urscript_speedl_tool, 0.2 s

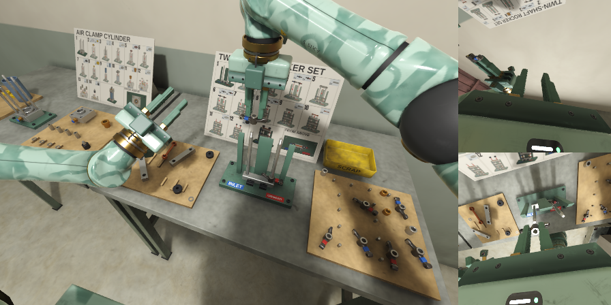R 59 262 378, 1 100 0, 94 -1 -35, 17. L -121 244 401, 63 -37 68, -75 -51 43, 30. Base. Camera 522, 0 72 69, 100 0 0

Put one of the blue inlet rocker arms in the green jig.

speedl(in_tool([-0.004, -0.007, 0.065, 0.00, 0.00, 0.07]), a=5) # right
rq_move(224) # right
speedl(in_tool([0.000, 0.000, 0.000, 0.00, 0.00, 0.00]), a=5) # left
rq_move(186) # left
set_base([0.000, 0.000, 0.00])
